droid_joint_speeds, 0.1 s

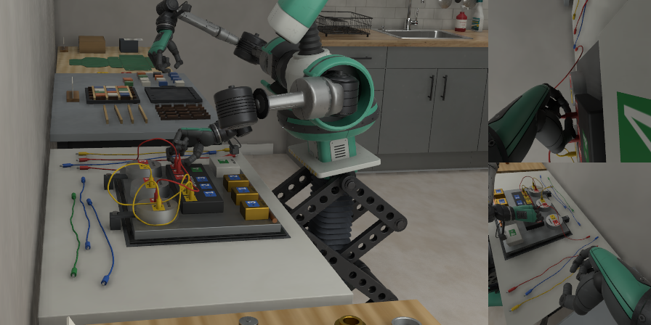R joints 100 87 -64 99 121 -98 -9, 394 -370 265, -40 15 -90, 76 61 -24, 11, tips 17 28 107, 17 66 108, 6 43 74, -10 40 66, -21 39 60. L joints 100 18 -114 127 12 -105 58, 451 17 75, 62 54 -57, -73 65 -18, 0, tips 15 -36 105, 18 -56 108, 7 -45 63, -10 -43 57, -22 -42 51. Torso joints 195. Base. Camera 767 1970 680, -24 -93 -29, -97 24 4

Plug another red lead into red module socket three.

[0.00, 0.00, 0.00, 0.00, 0.00, 0.00, 0.00, 0.88, 0.000, 0.000, 0.000, 0.000, 0.000, 0.000, 0.000, 0.000, 0.000, 0.000, 0.000, 0.000, 0.000, 0.000, 0.000, 0.00, 0.00, 0.00, 0.00, 0.00, 0.00, 0.00, 1.00, 0.000, 0.000, 0.000, 0.000, 0.000, 0.000, 0.000, 0.000, 0.000, 0.000, 0.000, 0.000, 0.000, 0.000, 0.000, 0.000, 0.000, 0.000, 0.00]
